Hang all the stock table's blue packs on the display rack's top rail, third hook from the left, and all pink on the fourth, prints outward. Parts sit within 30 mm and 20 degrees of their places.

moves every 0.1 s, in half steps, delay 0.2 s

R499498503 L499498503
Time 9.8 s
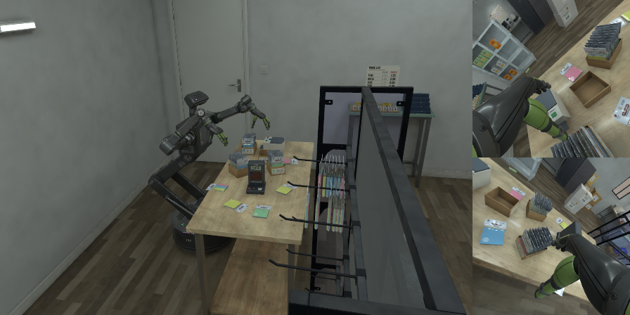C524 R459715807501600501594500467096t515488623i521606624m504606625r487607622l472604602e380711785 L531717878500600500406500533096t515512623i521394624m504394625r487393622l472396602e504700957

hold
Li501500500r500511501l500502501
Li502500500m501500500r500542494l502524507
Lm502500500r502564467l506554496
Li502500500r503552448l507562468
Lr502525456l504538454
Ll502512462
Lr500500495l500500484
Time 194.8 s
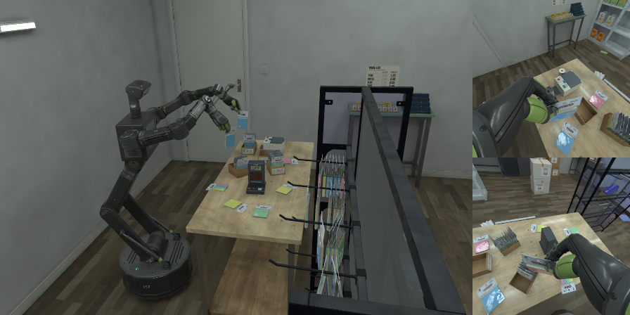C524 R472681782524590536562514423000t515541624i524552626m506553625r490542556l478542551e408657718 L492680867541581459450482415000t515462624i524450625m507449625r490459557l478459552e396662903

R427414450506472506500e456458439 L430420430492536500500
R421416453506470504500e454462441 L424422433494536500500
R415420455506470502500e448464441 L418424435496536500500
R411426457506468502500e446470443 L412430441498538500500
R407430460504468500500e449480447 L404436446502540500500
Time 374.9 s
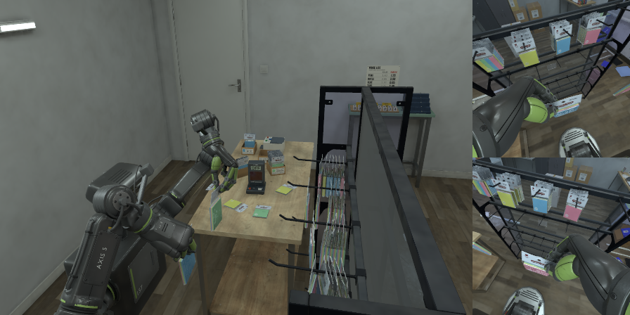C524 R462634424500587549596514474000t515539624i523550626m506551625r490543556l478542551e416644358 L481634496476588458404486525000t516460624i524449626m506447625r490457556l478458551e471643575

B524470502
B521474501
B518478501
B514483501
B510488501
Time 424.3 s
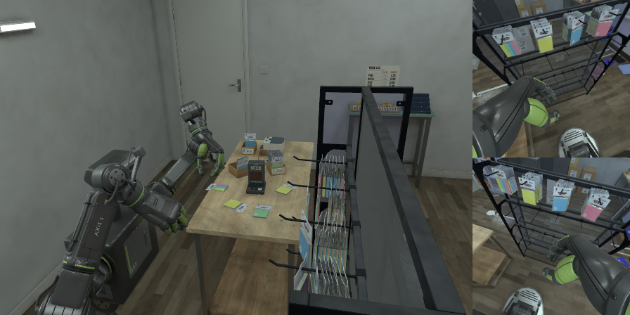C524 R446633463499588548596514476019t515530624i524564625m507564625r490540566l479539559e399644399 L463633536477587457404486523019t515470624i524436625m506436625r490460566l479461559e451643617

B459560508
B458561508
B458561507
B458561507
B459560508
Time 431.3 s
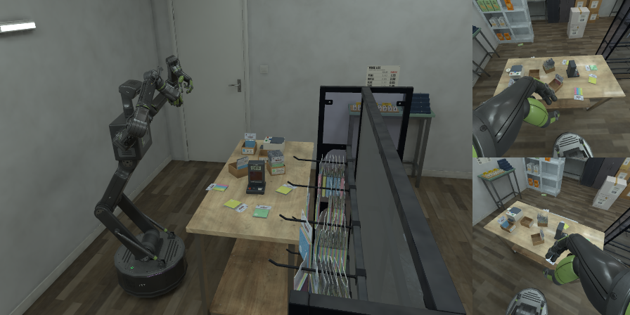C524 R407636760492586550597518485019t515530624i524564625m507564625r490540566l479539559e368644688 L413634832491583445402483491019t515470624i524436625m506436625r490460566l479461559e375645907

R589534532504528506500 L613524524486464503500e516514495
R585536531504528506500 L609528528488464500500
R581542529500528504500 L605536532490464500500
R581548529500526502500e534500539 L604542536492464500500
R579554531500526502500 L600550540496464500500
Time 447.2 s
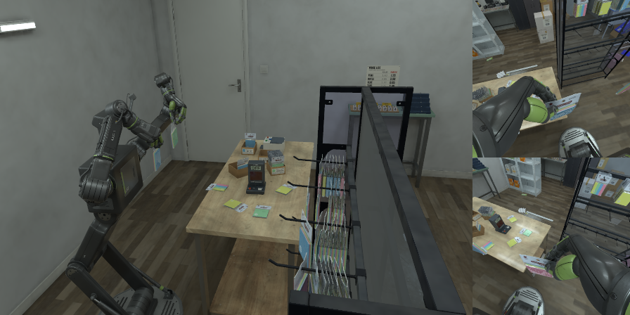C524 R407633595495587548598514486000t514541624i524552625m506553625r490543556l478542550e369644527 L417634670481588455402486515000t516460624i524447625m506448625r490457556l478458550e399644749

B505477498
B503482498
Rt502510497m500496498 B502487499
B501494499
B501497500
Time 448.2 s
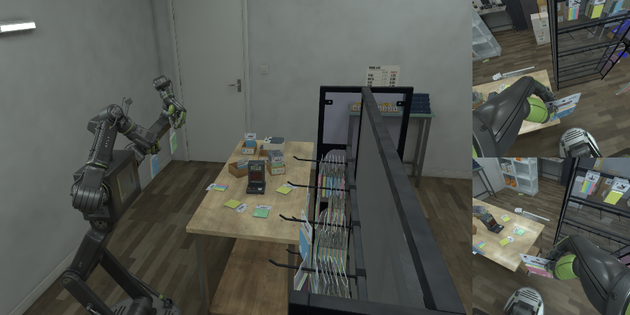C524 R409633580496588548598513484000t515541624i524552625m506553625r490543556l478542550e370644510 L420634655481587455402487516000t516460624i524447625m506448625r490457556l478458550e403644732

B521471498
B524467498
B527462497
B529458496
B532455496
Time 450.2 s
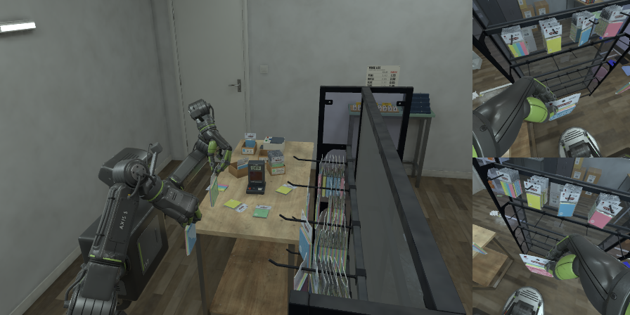C524 R459633458498588548597514479000t515541624i524552625m506553625r490543556l478542550e415644396 L475634532478587457403486522000t515460624i524447625m506448625r490457556l478458550e461644615

B534452496
B532456496
B529459496
B526463497
B524467497
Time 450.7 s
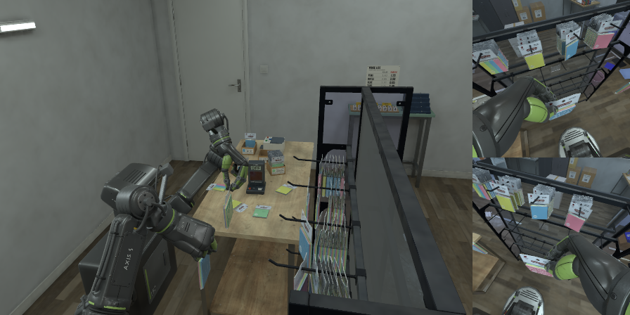C524 R472633424499587548596514477000t515541624i524552625m506553625r490543556l478542550e427644359 L489634498477588457404486523000t515460624i524447625m506448625r490457556l478458550e477644579

B521471498
B517476498
B513481498
B510485499
B507490500
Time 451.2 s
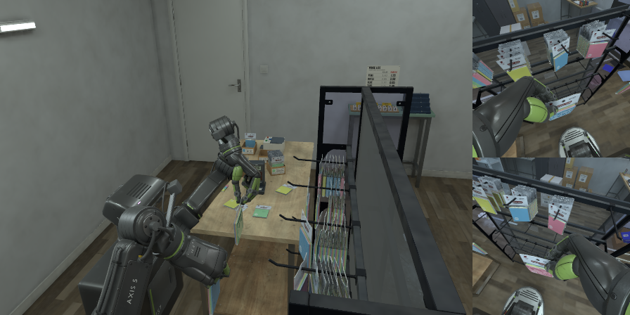C524 R478634406499587549596514476000t515541624i524552625m506553625r490543556l478542550e433644343 L496634481477588458404486524000t515460624i524447625m506448625r490457556l478458550e485644561

hold
hold
hold
hold
hold
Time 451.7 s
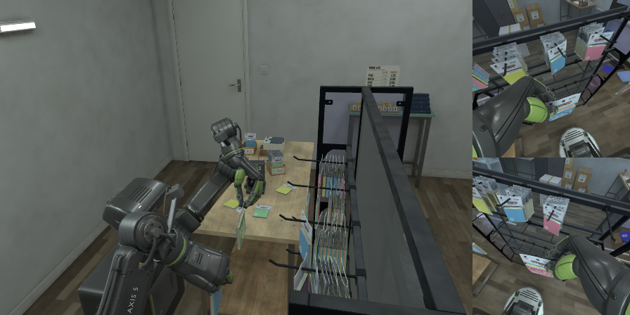C524 R479633405500588548596514476000t515541624i524552625m506553625r490543556l478542550e434644340 L496634479477587457404486524000t515460624i524447625m506448625r490457556l478458550e486644558

hold
hold
hold
hold
hold
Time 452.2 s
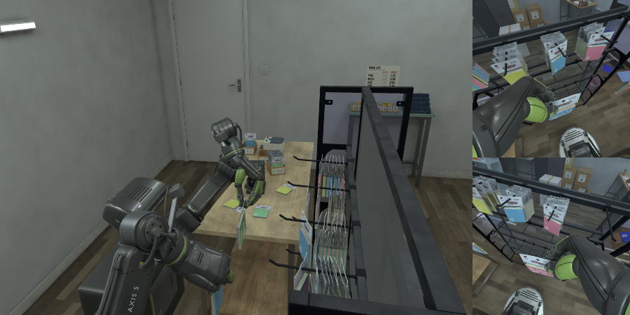C524 R479633404499587548596514476000t515541624i524552625m506553625r490543556l478542550e434644340 L497634478477587457404486524000t515460624i524447625m506448625r490457556l478458550e486644558

hold
hold
hold
R514492499 L511492487
R533486500 L526484473
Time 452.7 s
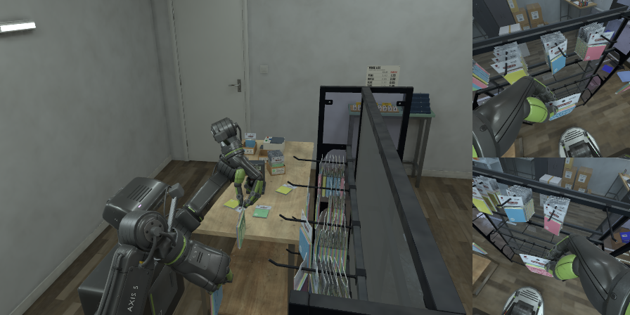C524 R479633404500588548596514476000t515541624i524552625m506553625r490543556l478542550e434644340 L497634479477587457404486524000t515460624i524447625m506448625r490457556l478458550e486644558

R549480500 L543476458
R561476497500502500500 L553472450
R565474498 L556470445
R564474499 L553468448
R549476500 L541472457
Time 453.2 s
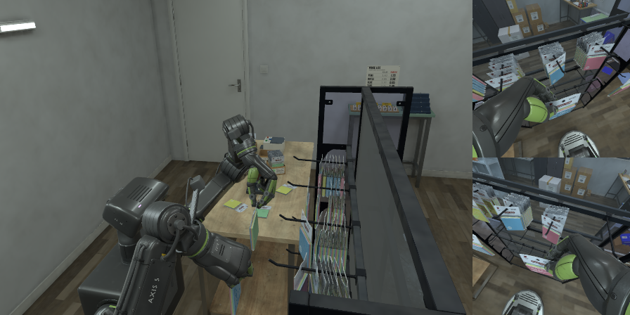C524 R493628404499588548596514476000t515541624i524552625m506553625r490543556l478542550e442641346 L509628467476587458404486524000t515460624i524447625m506448625r490457556l478458550e491638546

R535482501 L530480470
R517488502 L515488484
hold
hold
hold
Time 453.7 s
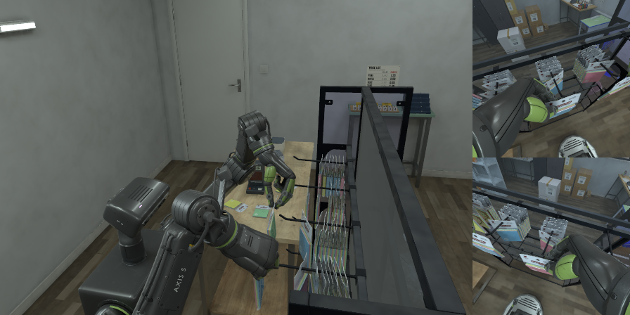C524 R502625404499588548596514476000t515541624i524552625m506553625r490543556l478542550e446638350 L517624460477588458404486524000t515460624i524447625m506448625r490457556l478458550e493635537

L498498500500502500500
hold
hold
hold
hold
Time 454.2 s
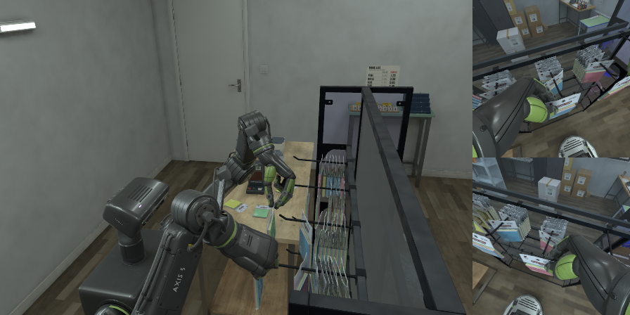C524 R502625404500587548596514476000t515541624i524552625m506553625r490543556l478542550e446639350 L517624460476588458404486525000t515460624i524447625m506448625r490457556l478458550e493635537

R508504498500502500500 L503506495
R517512494 L510512489
R521514493 L514514488
R519512493 L515512492e502504501
R516512496 L513512495
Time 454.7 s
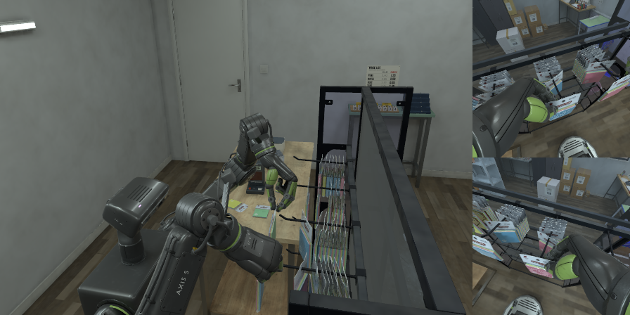C524 R506627403500587549596514475000t515541624i524552625m506553625r490543556l478542550e447640350 L519626458476587458404486525000t515460624i524447625m506448625r490457556l478458550e495636536

R512512497 L512510499
R514510497 L513510501
R515510494 L514510499
R509506496 L508506498
hold
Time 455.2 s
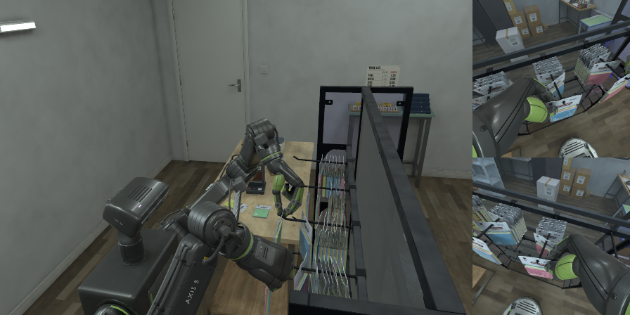C524 R510630401500587548596514475000t515541624i523552625m506554625r490543556l478542550e449642349 L523629457476588458404486525000t515460624i524448625m506448626r490457556l478458550e496638536

hold
hold
R494498501 L496498501
Rt503510497
L500500500
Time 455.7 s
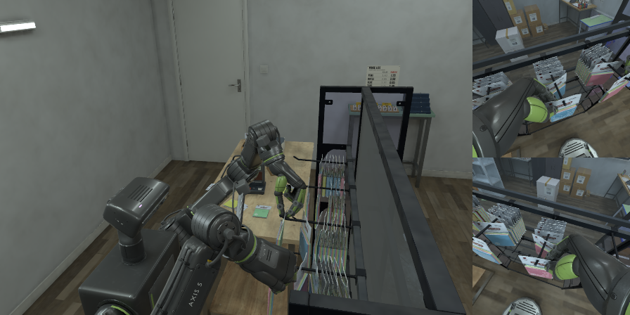C524 R511631401500587548596514475000t515541624i523552625m506554625r490543556l478542550e449642349 L523630457476588458404486525000t515460624i524447625m506448625r490457556l478458550e496638536

L500498500
hold
hold
L496498501
hold
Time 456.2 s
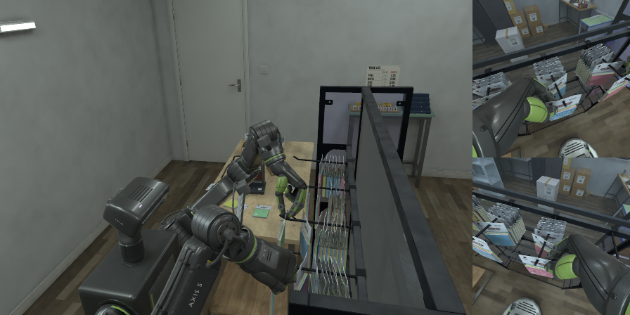C524 R511631401500587549596514475000t515541624i524552625m506554625r490543556l478542550e449643349 L524630457476588458404486525000t515460624i524447625m506448625r490457556l478458550e496638536

hold
hold
hold
hold
R502500500500504498500 L502500500500496498500
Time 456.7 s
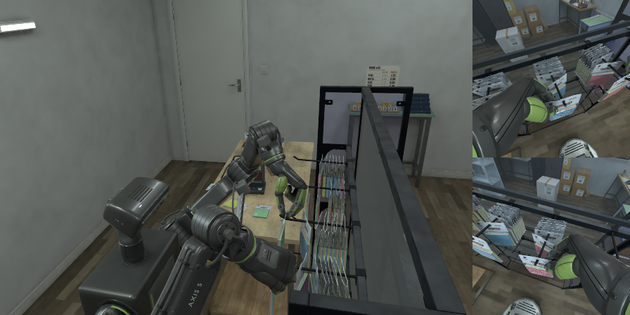C524 R511631401500587549596514475000t515541624i524552625m506554625r490543556l478542550e449643349 L524630457476588458404486525000t515460624i524447625m506448625r490457556l478458550e496638536

R508502498499508496500e493498498 L508504498499492496500
R516502496498518490500 L514504497498482492500
R521498495497528486500 L519500495497472488500
R528498495495528489500 L525498492499470486500
R530500495496522491500 L529500491500476490500
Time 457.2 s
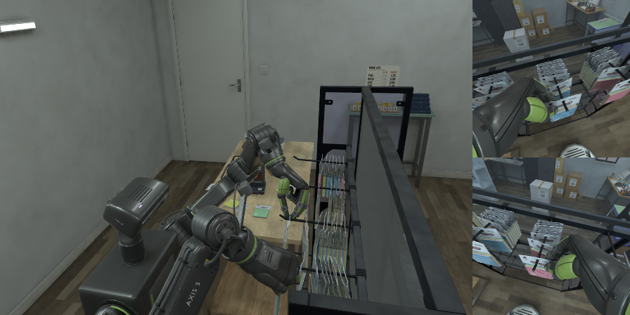C524 R514632400509588547593509465000t515541624i524552625m506554625r490543556l478542550e448642348 L527631456484588455402490515000t515460624i524447625m506448625r490457556l478458550e496638537

R531500492499514494500 L531502490499486494500
R527500493 L527500491
R516500496 L515500494500500500500
hold
hold
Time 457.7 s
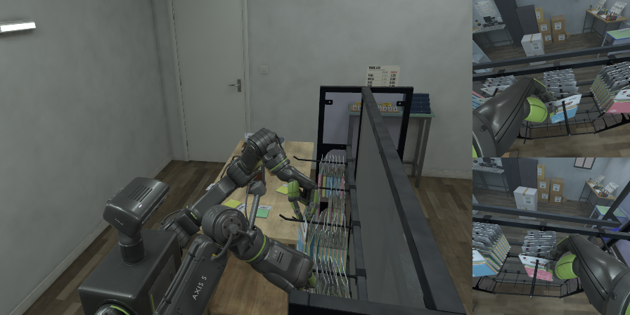C524 R523632398520588543588503452000t515541624i524552625m506554625r490543556l478542550e450641351 L535631454496588453400496501000t515460624i524447625m506448625r490457556l478458550e496637534

hold
hold
R494498500t502508497i499496498 L494498501t502492497
R492498502t501503499i499498499m500498499 L492498502t501497499i500502499m500502499
R488496503t500499500i500501500m500501500 L488498503t500501500i500499500m500499500
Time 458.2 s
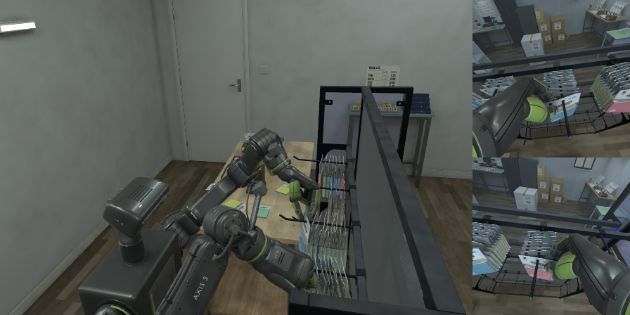C524 R522632398520588543588503452000t515541624i524552625m506554625r490543556l478542550e449641350 L535631454496588453400496501000t515460624i524447625m506448625r490457556l478458550e496637534

R488496501t500497500i500503500m500503500 L488496503t499503500i500497500m500497500
R488488495t500495500i500505500m500505500 L492488510t499504500i500495500m500495500
R486480487t500490500i501511500m500510500r500498504l500498503 L496480517t500510500i501490500m500489500r500502504l500502503
R475472482500496502500t500492500i500509500m500507500l500499503 L491474529500504502500t500507500i500492500l500501503
R460470479501492504500r500498507l501498506 L476472537501508504500r500502507l501502506
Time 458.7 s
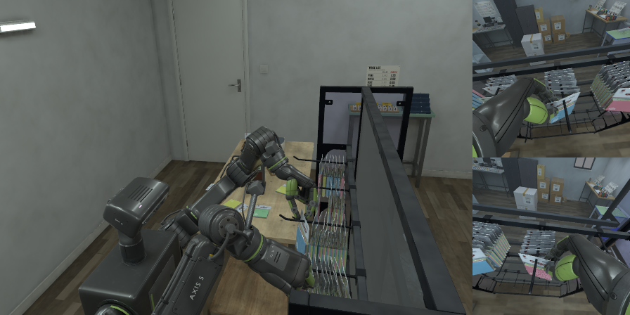C524 R520630397520588543588503452008t515535624i524558625m507559625r490543556l478542551e448641350 L534629456496588453400496501008t515465624i524441625m506443625r490457556l478458551e495636535

R434482490501486506500i500501500r500500504l501499503 L449482544501514506500r500500504l501501503e484498533
R412496503502480508500r500500504l501498503 L423496546502520508500t500501500m501500500r500500504e483506546
R404508520502480508500r500500502l501499503 L413510547502518508500r500500502l500500502e486518551
R406516530501484506500r500500502 L413518547501516506500r500500502e486522551
R409522533501486506500r500500502l500500502e467512477 L416524544501514506500r500500502e484524551
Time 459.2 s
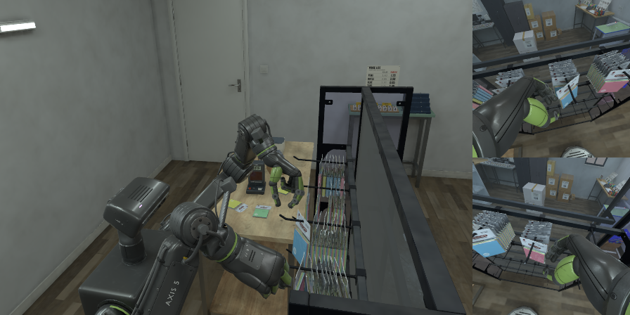C524 R501627396509588547593509465018t515530624i524564625m507563625r490541563l479539557e441642345 L519627467486588455401491514019t515470624i524436625m506436625r490459563l478460556e491637545

R414522534502486508500e470510481 L420524543501512506500l500500502e481522548
R427518531501488506500r500499501e478508485 L433520535501510506500r500501501
R446514524501492504500 L449516527501508506500r500501501
R470506512501496504500 L472508513l501500501
L491502504
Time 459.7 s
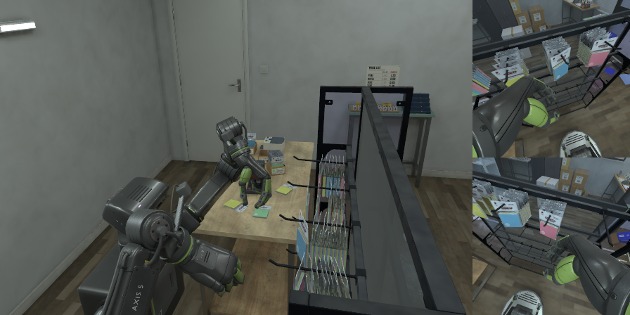C524 R481633404501588548596513475018t515530624i524563625m507563625r490540566l479539559e434644340 L499633477478588457404487524019t515470624i524436625m507437625r490460566l478461559e487643557

hold
hold
hold
hold
hold
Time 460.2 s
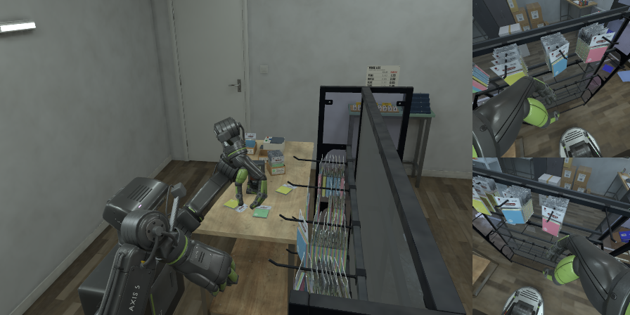C524 R480633404499588548596514475018t515530624i524563625m507563625r490540566l479539559e434644340 L499633478477588458404486524019t515470624i524436625m507437625r490460566l479461560e486643557

L496496501
hold
hold
hold
B499501500
B497504500
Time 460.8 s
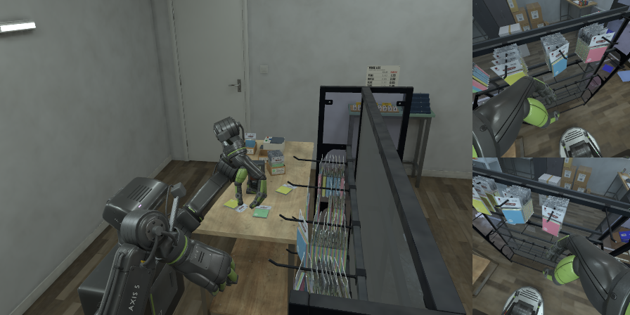C524 R480633404499588548596514475018t515530624i524563625m507563625r490540566l479539559e434644340 L498633478477588458404486524019t515470624i524436625m507437625r490460566l479461560e486643557

B493509500
B489514500
B484519500
L494498510 B481524500
R496498507 B477528500
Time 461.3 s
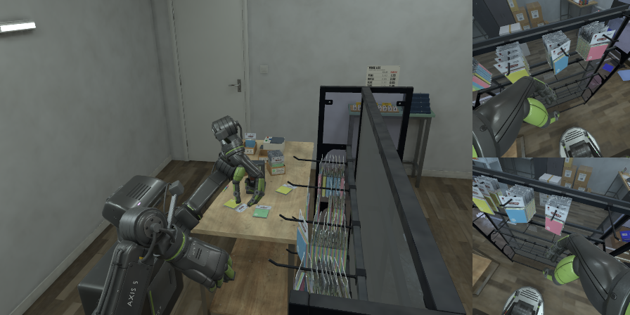C524 R477633410499588548596514475018t515530624i524563625m507563625r490540566l479539559e431644347 L496633483477588458404486524019t515470624i524436625m507437625r490460566l479461560e483643564

B474532500
B471536500
B469540500
B466543500
B463545500
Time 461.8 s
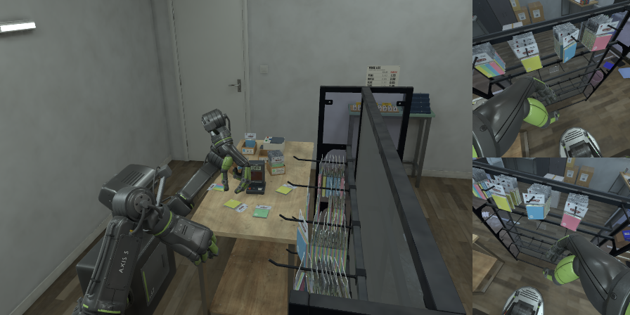C524 R467633431499588548596514475018t515530624i524563625m507563625r490540566l479539559e421644368 L486633505477588458404486524019t515470624i524436625m507437625r490460566l479461560e474643585

B460549500
B459552500
B457553500
B456554500
B455556500
